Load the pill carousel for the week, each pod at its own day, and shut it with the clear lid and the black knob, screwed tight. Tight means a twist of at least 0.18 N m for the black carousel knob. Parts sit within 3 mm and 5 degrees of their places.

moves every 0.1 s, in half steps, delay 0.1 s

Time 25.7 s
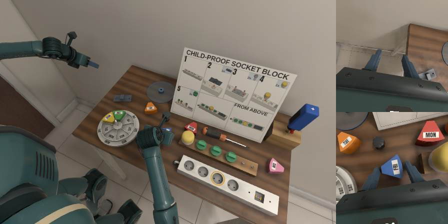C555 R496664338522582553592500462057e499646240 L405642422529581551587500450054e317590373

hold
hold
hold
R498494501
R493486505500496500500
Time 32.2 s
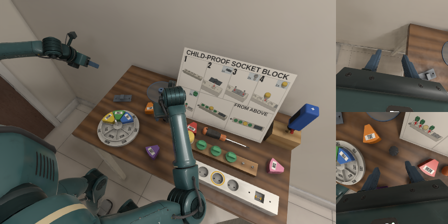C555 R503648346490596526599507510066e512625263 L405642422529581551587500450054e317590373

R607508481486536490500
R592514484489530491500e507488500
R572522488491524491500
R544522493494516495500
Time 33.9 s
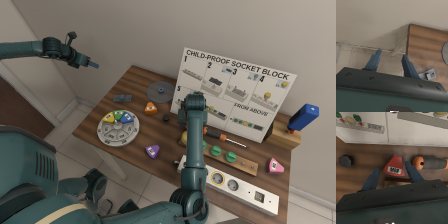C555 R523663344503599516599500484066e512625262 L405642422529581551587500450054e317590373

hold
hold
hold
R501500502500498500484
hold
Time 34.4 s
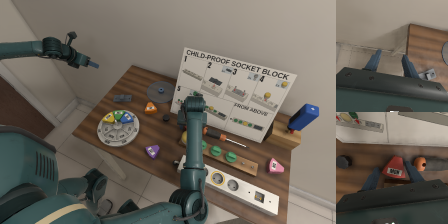C555 R523665344503599516599500484066e512626262 L405642422529581551587500450054e317590373

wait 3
R500500500500500500496
hold
hold
R497492500
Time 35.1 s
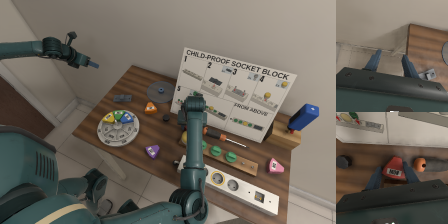C555 R523665344503599516599500485053e512626262 L405642422529581551587500450054e317590373

R492484503
R477470509
R456462514
R431462517500496500500
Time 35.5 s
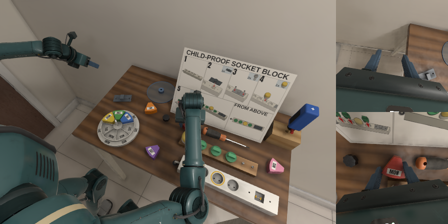C555 R518659346503599517599500485053e512625264 L405642422529581551587500450054e317590373

R412468518
R398476511500496503500
R392484500500494503500e491500519
R390490489500494503500e501490512
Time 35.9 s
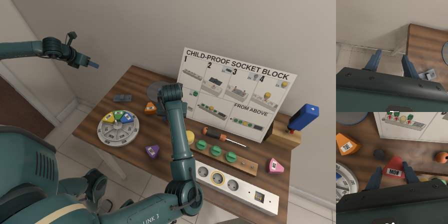C555 R500654348502599517599500488053e509625268 L405642422529581551587500450054e317590373

R394494482498494501500e505484511
R393498477498494501500e500486514
R392498476500494503500e498484518
R392498476e497480527
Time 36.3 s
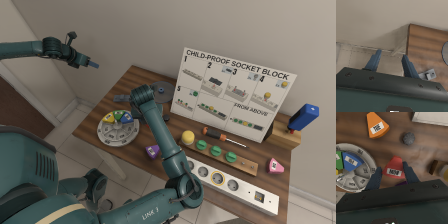C555 R475652344502599517600500493053e509622272 L405642422529581551587500450054e317590373

R392500476498496501500e488484535
R392502478498494501500e479486544
R394504482500494500500e473488548
R399506485500494500500e464496550
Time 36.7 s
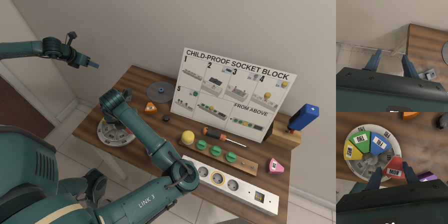C555 R452653339501599517600499496053e505619281 L405642422529581551587500451054e317590373

R409508488e466488549
R431514492500496503500e474488536
R458518496
R480516497
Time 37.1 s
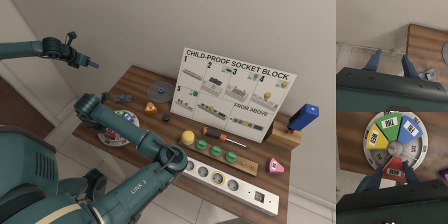C555 R436655337500599517600500499053e499618289 L405642422529581551587500450054e317590373

R494512499500500500500
hold
hold
hold
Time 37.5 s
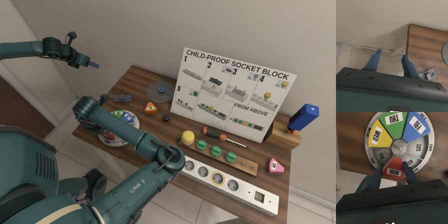C555 R436657337500599517600500499053e498619289 L405642422529581551587500450054e317590373

R500500500500500500490
R499502498
R499504498
R500506500
R500508500
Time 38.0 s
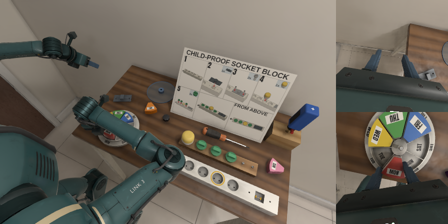C555 R436658337500599517600500499052e498619289 L405642422529581551587500450054e317590373

R500510500
R500512500
R500512500
R500508500
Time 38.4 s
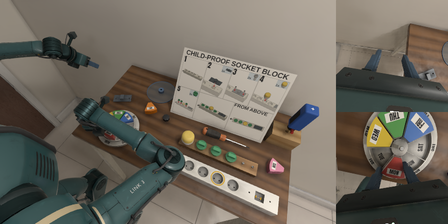C555 R436660337500599517600500499052e498620288 L405642422529581551587500450054e317590373

R500506500
R500504500500500500514
R500502500500500500504
hold
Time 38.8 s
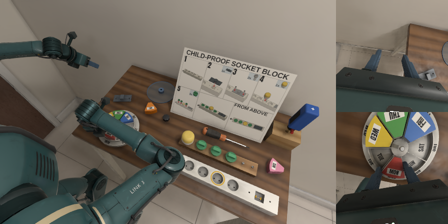C555 R436661337500599517600500499058e498620288 L405642422529581551587500450054e317590373

hold
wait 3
R500494500
R502486499
R503472498
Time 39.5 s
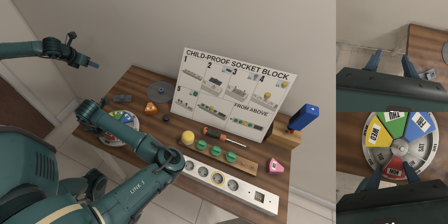C555 R436661337500599517600500499056e498620288 L405642422529581551587500450054e317590373

R510460498
R530452494502504499500
R552456488503506498500e543462477
R577466480505508497500e562452456
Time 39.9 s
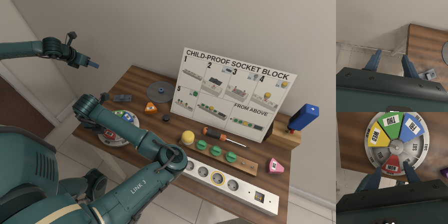C555 R440652336501598517600500497056e503614286 L405642422529581551587500450054e317590373

R595476475507510495500
R604486474507510495500
R605490472508510497500
R604492474508510497500
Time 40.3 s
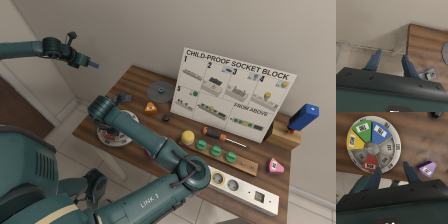C555 R461647331505597523600497491056e517608269 L405642422529581551587500450054e317590373

R604492474507510495500
R605494472507512495500
R605496472508512497510
R605496472509510496500
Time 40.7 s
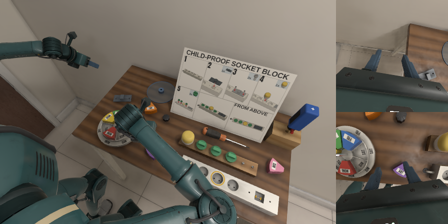C555 R480646326509596527598495483056e523606254 L405642422529581551587500450054e317590373

R605496472509510496500
R605498472508510497500
R605498472508510497500
R605500472509510496500
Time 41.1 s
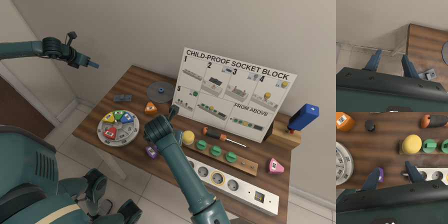C555 R503645319513594532597494476066e526602233 L405642422529581551587500450054e317590373

R605500472509510496500
R605500472508512497500
R605502472508510497500
R605502472509510496500
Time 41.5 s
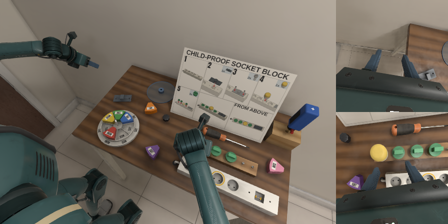C555 R526645314518591537595494468066e524598218 L405642422529581551587500450054e317590373

R607502471509510496500
R604504471509510496500
R607504471509510496500
R605504472510510498500
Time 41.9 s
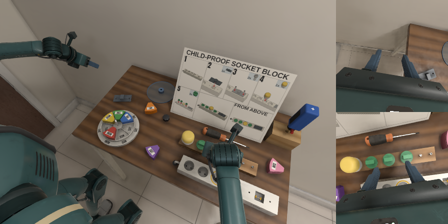C555 R551645307523588542592495460066e522595210 L405642422529581551587500450054e317590373

R605506472510510498500
R606508470509510496500e502496503
R606510470509510496500
R605510472510510498500
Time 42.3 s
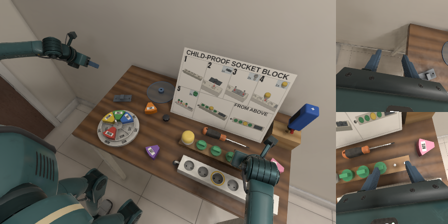C555 R574647301528584546589497454066e522595210 L405642422529581551587500450054e317590373

R604514474509510499500
R592520477508508497500
R572524484506506498500
R547524494503504498500
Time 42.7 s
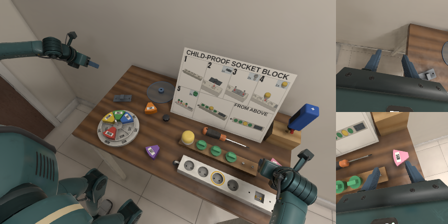C555 R594651296531581550586499448066e523599217 L405642422529581551587500450054e317590373

R524518500502502499500
R508510501
hold
hold
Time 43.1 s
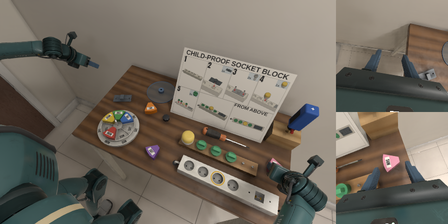C555 R599654295532580551585500447066e524601219 L405642422529581551587500450054e317590373

R500500500
R501500502
R503506508500498500500
R505512514500494500500
R507522520500492500500
